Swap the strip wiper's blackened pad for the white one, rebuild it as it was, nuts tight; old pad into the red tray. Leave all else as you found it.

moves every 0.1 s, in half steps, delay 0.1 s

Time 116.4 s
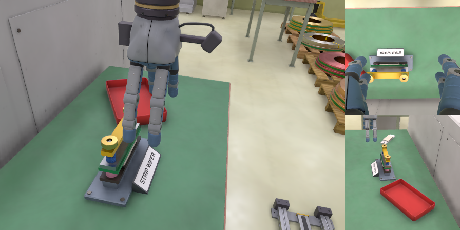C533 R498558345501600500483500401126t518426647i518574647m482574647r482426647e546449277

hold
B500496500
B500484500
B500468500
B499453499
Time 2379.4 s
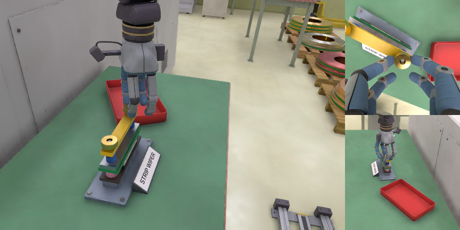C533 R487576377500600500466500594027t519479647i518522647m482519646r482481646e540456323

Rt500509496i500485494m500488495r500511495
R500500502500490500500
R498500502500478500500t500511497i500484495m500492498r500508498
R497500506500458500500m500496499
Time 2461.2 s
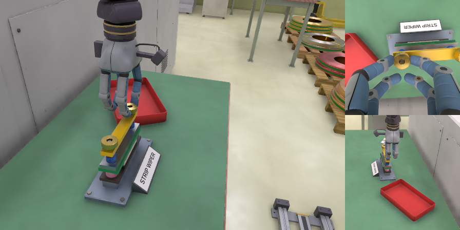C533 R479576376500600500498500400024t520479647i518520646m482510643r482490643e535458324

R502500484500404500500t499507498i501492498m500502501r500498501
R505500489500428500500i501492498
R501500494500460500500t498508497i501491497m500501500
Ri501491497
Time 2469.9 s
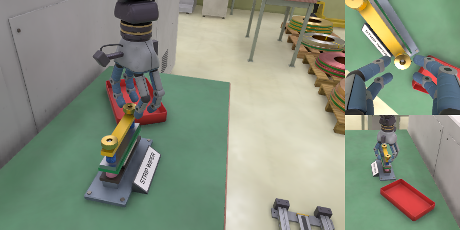C533 R487576378499600500444500583040t519472647i518528647m482528646r482472647e540456324

R506500483498616498500
R502500484498616498500
R498500482500616500500
R496500482500616500500
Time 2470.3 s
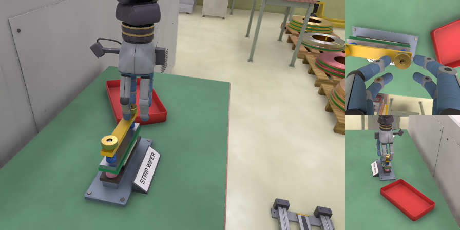C533 R487576375500600500522500598040t519472647i518528647m482528646r482472647e540455322

R492500485500616500500
R488502487498616500500
R486500487498616500500
R485500492498616500500
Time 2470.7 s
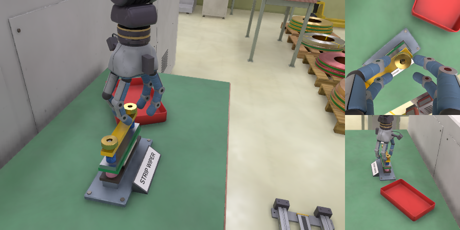C533 R486576372500600500580500560040t519472647i518528647m482528646r482472647e540455321

R483500496500616498500
R482500500500616498500
R482500502498616500500
R484500504498608500500
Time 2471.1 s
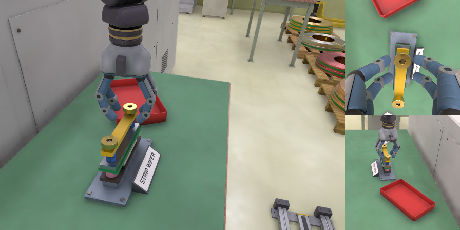C533 R482576372500600500599500483040t519472647i518528647m482528646r482472647e538455321

R490500503500570500500
R496500500500530500500
R500500500
R500502500500500500500
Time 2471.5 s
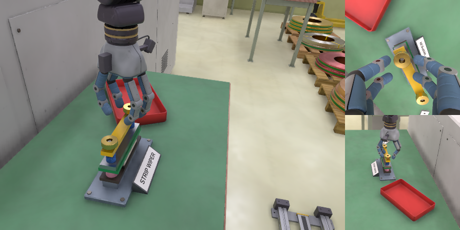C533 R481576372500600500583500444040t519472647i518528647m482528646r482472647e537456322

Rt500503500i500497500m500499500r500502500
Rt500506500i500494500m500495500r500505500
hold
Rt500506500i500494500r500505500
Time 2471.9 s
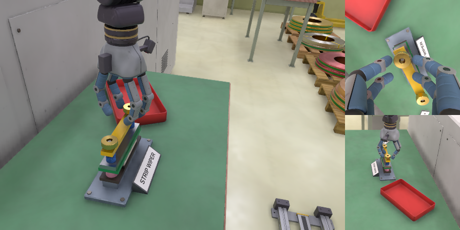C533 R481576372500600500583500445033t519476647i518524647m482525646r482475647e537456322

Rt500505500i500495500m500496500r500505500
Rm500496500r500505500
Rt500501499i500499499m500496500
Rt500505498i500493498m500497499r500504499
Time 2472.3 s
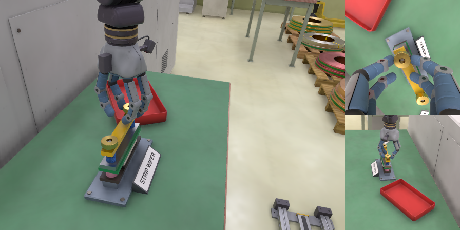C533 R481576372500600500583500445027t519479647i518522647m482520646r482481647e537456322

Rt500509496i500487495m500492497r500509496
Rt500514495i500481493m500486495r500514494
R500500500500498500500i500481493
R502498500500490500500
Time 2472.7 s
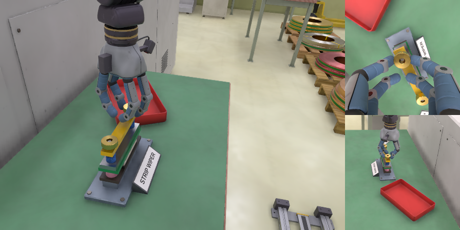C533 R481577372500600500584500445024t519480646i518520647m482509642r482493642e537456322

R504498500500478500500m500497499
R506498497500460500500t500512496i500483494m500499500r500501500
R510498497500440500500t500511496i500484494m500501500r500500501
R514498498502414500500t499511497i500485495r500499501
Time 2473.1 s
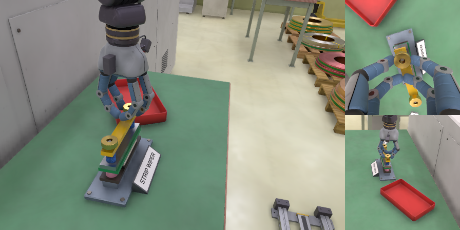C533 R482576371500600500595500469024t519480646i518520647m482508642r482493642e537456321

R516500500502394500500t499510497i500486496m500502501r500498501
R516500500502384500500t499510497i500486496m500502501
R516500502500380500500t499509497i500488496m500503501r500497501
R515498508500380502500t499507498i500490497m500505502r500495502
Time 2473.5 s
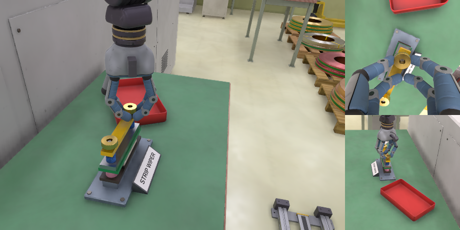C533 R485576371500600500590500544025t519480647i518521647m482510643r482492643e539455321

R512500515500380502500
R510500515502382500500t500506498i500490497m500504501
R506500517502382500500
R504500518500380500500t500505498i500492497m500502500r500498500
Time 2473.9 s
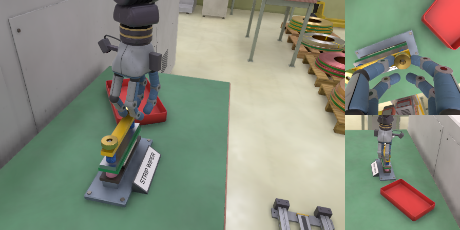C533 R487576375500600500529500596025t519480647i518521647m482514644r482488644e540455322

R500500518500380500500t499506498i500490497m500501500r500499500
R500500516502382500500t499508497i501487496m500497499r500503499
R496500517502382500500t499510496i501485495m500494498r500505498
R489500513500380500500i501485495m500495498
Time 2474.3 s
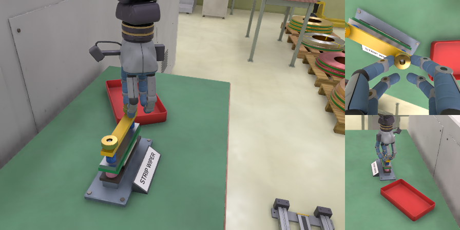C533 R487576378500600500449500586024t519480647i518520647m482513644r482489644e539456324

R489500513500380500500t499511496i501484494m500495498r500504498
R485500510500382500500t499509497i501486495m500499500r500501500
R485498508502382500500t499510497i501485495r500501500
R482498504502380502500i501484495m500499500r500501500
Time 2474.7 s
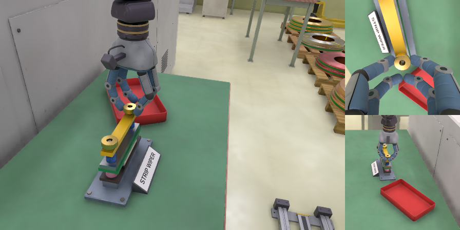C533 R484576380500600500402500521024t519480647i518520647m482510643r482492643e538458326

R482500498502380502500t499511496i501484494
R482500498502380500500t499510497i501486495m500499500
R483500492502382500500t499510497i501488496m500502501r500498501
R485498490500382500500t499508497i501489497m500503501r500497501
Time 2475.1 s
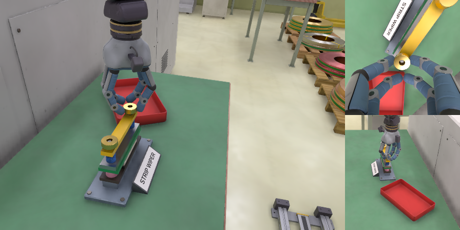C533 R481576379500600500419500442024t519479647i518519646m482509643r482492642e536458325

R486500487500380500500t499508497i501491497m500504501r500496501
R490500485500380500500t499507498i501492498m500505502r500495502
R492498485502380502500t499508498i501492498m500503501r500497501
R498500482500382502500t500510497i501489497m500499500r500501500
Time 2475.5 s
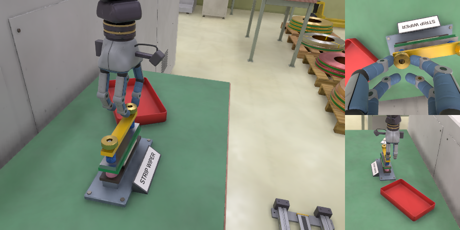C533 R479576376500600500488500401025t519479647i518520647m482514645r482488644e535458324

R502500482500386502500t500511496i501486495m500496498r500504498
R504500483500404500500i501486495
R505500487502428500500t499509497i501488496m500499500r500501500
R499500492500460500500i501489497
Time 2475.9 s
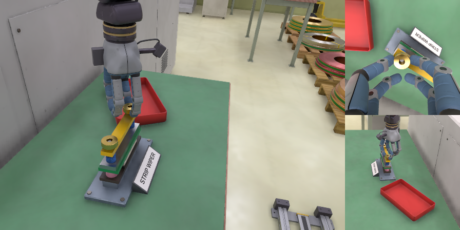C533 R480576374500600500552500415024t520479647i518520647m482511643r482491643e536457323

R500500496500484500500i501489497m500502501
R500500500i502490497r500499500
Rt499508497i502490497r500498500
R500500500500502500500t500506498i501493498m500501500
R500500500500506500500t500502499i500498499m500499500r500500501
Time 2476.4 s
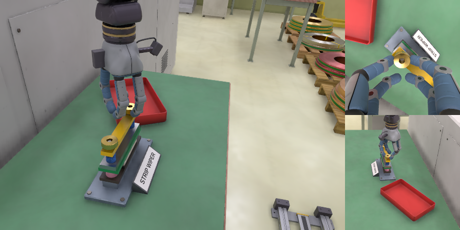C533 R480576373500600500558500419024t519479647i518520647m482512644r482489643e536457322

R498500502500514500500t500499500i500501500m500499500r500501500
R496500504500528500500m500501500r500501500
R497500506500546500500t500499500i500501500r500499500
R497500510500574500500m500502500
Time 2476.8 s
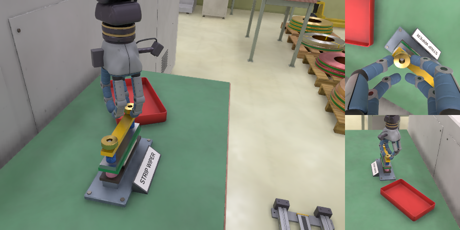C533 R479576374500600500550500413027t519478647i518521647m482512644r482489644e536457322

R498500514498600500500t500497500i500503500m500504500r500496500
R500500516498612500500t500494500i500506500m500509501r500489501
R502500518500616500500i500506500m500512502r500486502
R506502517500616500500m500511502r500488502
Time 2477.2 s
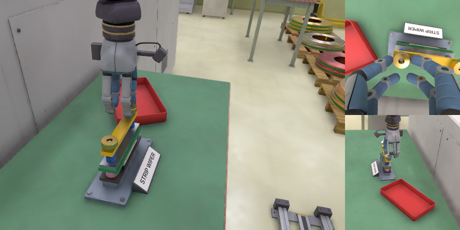C533 R479576377500600500479500402036t519473647i518525647m482518644r482483644e535458324

R510502515498616500500t500500499r500492502
R514500513498616500500m500504501r500496501
R515500510498616498500
R517500506500616498500
